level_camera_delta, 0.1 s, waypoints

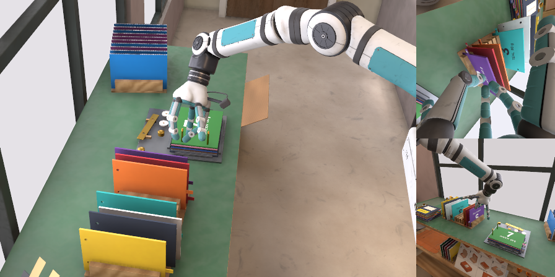R -23 892 1159, -25 77 -59, -96 -30 2, 11, tips 0 -14 147, 113 -37 129, 8 11 146, -8 11 146, -113 -37 129. Base. Camera 1076, 4 61 79, 100 -6 0

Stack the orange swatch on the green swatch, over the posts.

R470490460533448509499t500500500i500501501m500500500r501499500l500500500 B500500500
